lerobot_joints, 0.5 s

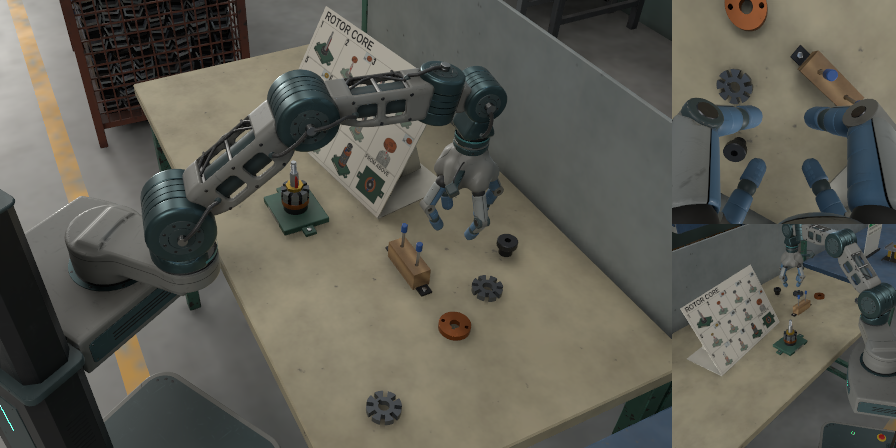R joints 77 -38 45 56 -1 80 -96, 479 -474 126, -1 1 -100, 54 84 0, 66, tips 0 -43 157, 41 0 157, 0 42 157, -42 0 157. Torso joints 594. Base. Camera -470 -880 1024, 60 43 -67, 58 -81 0
{"j1.pos": 77.5, "j2.pos": -38.1, "j3.pos": 44.6, "j4.pos": 56.4, "j5.pos": -0.9, "j6.pos": 79.7, "j7.pos": -95.5, "grip.pos": 41, "thumb_x.pos": 0.0, "thumb_y.pos": -43.1, "thumb_z.pos": 156.8, "index_x.pos": 41.4, "index_y.pos": 0.0, "index_z.pos": 156.9, "middle_x.pos": 0.0, "middle_y.pos": 42.2, "middle_z.pos": 157.1, "ring_x.pos": -41.8, "ring_y.pos": 0.0, "ring_z.pos": 157.0, "t1.pos": 594.0, "forward.pos": 0.0, "left.pos": 0.0, "turn_left.pos": 0.0}

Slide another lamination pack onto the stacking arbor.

{"j1.pos": 71.9, "j2.pos": -22.3, "j3.pos": 58.8, "j4.pos": 41.6, "j5.pos": -1.6, "j6.pos": 79.5, "j7.pos": -95.8, "grip.pos": 44, "thumb_x.pos": 0.0, "thumb_y.pos": -45.2, "thumb_z.pos": 157.9, "index_x.pos": 44.8, "index_y.pos": 0.0, "index_z.pos": 157.7, "middle_x.pos": 0.0, "middle_y.pos": 45.4, "middle_z.pos": 157.8, "ring_x.pos": -45.0, "ring_y.pos": 0.0, "ring_z.pos": 157.8, "t1.pos": 594.0, "forward.pos": 0.0, "left.pos": 0.0, "turn_left.pos": 0.0}
